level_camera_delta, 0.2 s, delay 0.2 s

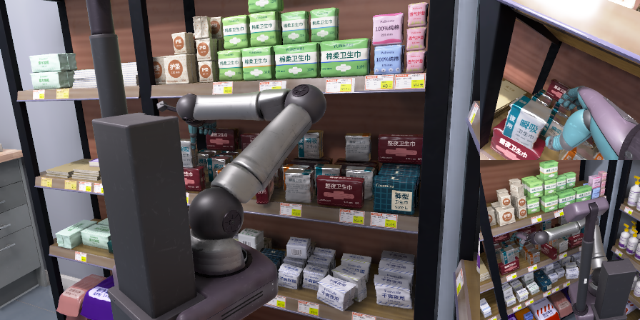R -161 249 1314, -13 87 47, 30 -42 86, 73, tips 15 3 124, 21 91 125, 4 91 125, -12 92 122, -28 93 108. Base. Camera 1330, -2 25 97, 100 7 0

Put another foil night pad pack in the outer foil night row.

R447472503495503501501t500500500i500500500m500500500r500500500l500500500 B500500500
